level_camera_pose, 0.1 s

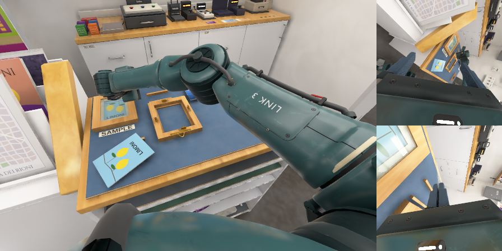R -185 361 572, 17 53 83, -19 -81 56, 2. L -506 180 113, 25 69 68, 41 -71 56, 110. Base. Head -20 46. Camera 441, 0 72 70, 100 0 0
R454590393517553583481419556002 L374545278525569568541429556110 B500500500 E500500

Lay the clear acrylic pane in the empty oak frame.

R456583390514556582475422557000
